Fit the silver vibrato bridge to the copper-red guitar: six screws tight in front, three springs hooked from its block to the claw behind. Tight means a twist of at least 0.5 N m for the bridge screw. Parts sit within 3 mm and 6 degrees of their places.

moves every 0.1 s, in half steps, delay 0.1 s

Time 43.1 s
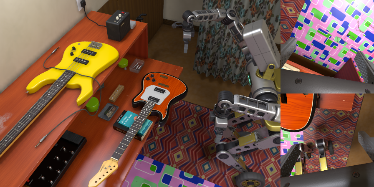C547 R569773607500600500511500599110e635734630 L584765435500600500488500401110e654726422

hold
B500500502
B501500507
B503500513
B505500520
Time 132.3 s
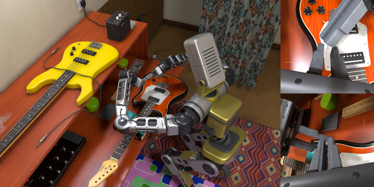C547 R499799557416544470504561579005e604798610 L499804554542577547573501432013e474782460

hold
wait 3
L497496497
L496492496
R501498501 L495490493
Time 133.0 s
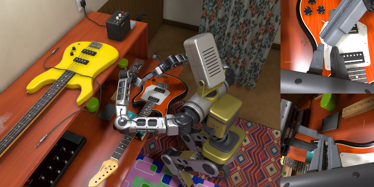C547 R499799557416544470504561579005e604798610 L499803554542577547573501432013e474782459

R506494505 L495490493
R516494512505504494500 L493488493
R531504520512508484500 L491486492
R548520525520510472500 L491482489
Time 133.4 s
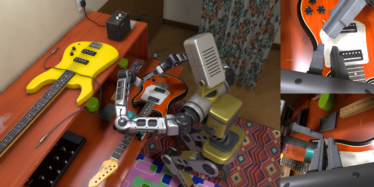C547 R502798559417548473507558581005e605796610 L497801553542577547573501432013e474781458

R563538528531514460500 L490480488
R569546531535518453500 L488476486
R569544531533518455500 L484472482
R568544530531514455500 L485472484
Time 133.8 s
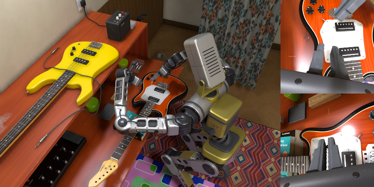C547 R515806566432574495530534589005e606788612 L495796550542577547573501432013e474780457

R569544528529514456500 L490480488
R559544522523512466500 L494490495
R539544511511506483500
R520538505
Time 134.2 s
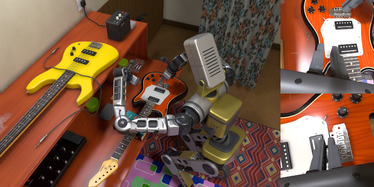C547 R528816571454588516544507589005e604782612 L492792547542577547573501432013e474778455

R514528502501500499500
R508518500
hold
R500502500
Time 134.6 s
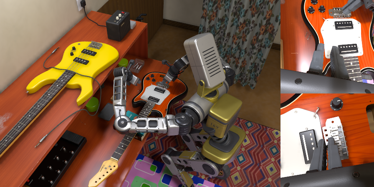C547 R531821571456588517544505589005e606785612 L493792547542577547573501432013e474778455

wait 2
R500502500499500501500
R500504500
R500504500499500501500
R500506500
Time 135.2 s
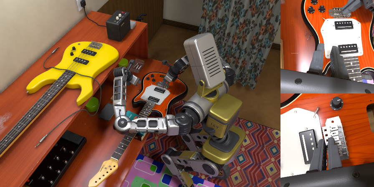C547 R531822571455588516544506589005e606786612 L493792547542577547573501432013e474778455

R500506500
R500504500
R500504500
R500504500
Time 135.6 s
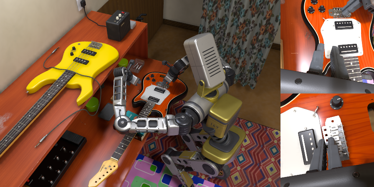C547 R531823571455588516544507589005e607786612 L493792547542577547573501432013e474778455

R500504500
R500504500
R500506500
hold
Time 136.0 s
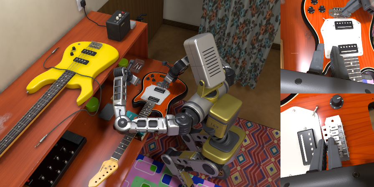C547 R531824571455588516544507589005e607787612 L493792547542577547573501432013e474778455

R500504500
R500504500
hold
hold
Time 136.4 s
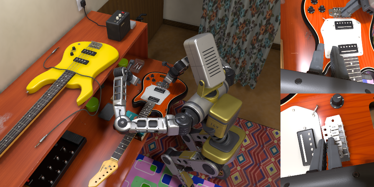C547 R531824571455588516544507589005e607787612 L493792547542577547573501432013e474778455

hold
hold
R500502500500500500510
R500502500500500500509
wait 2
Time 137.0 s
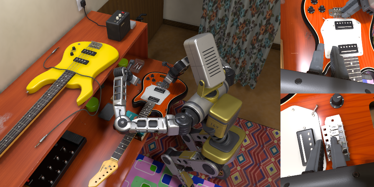C547 R531825571454588516544507589014e607787612 L493792547542577547573501432013e474778455

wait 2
R500498500 L505508507492494500500
R500494500 L516520521476482500500
R500490503 L530532536462468500500
R501486501 L539540544452458502500
